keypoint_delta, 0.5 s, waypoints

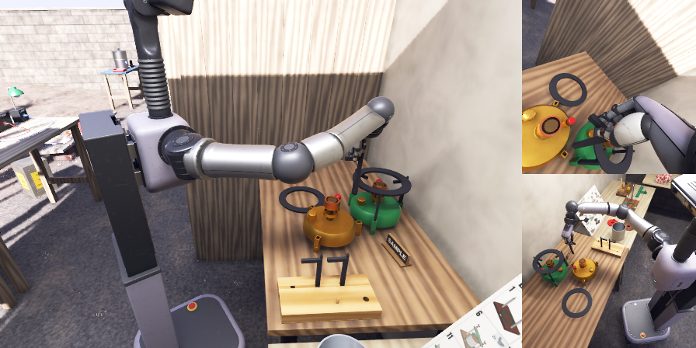R 290 385 813, -1 100 -1, 4 1 100, 1, tips 12 33 104, 21 46 105, 5 47 105, -8 36 47. Base. Camera 697, 0 48 88, 100 1 0

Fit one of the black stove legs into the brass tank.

R503578502501500505501500496t509544465i493475484m498477484r500500500 B500500500
